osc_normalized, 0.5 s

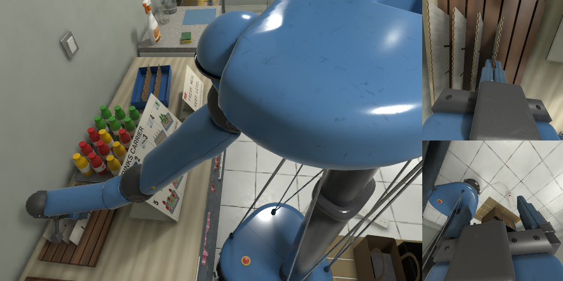R 321 -495 929, 0 0 -100, 0 -100 0, 94. L 499 588 866, 20 -23 -95, -78 -63 0, 6. Base. Camera -183 496 1761, 51 -40 -76, -68 -73 -7

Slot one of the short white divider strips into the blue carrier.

[0.000, 0.000, 0.000, 0.000, 0.000, 0.000, -1.00, 0.002, -0.005, 0.566, -0.011, 0.002, 0.114, 1.00, 0.000, 0.000, 0.000]
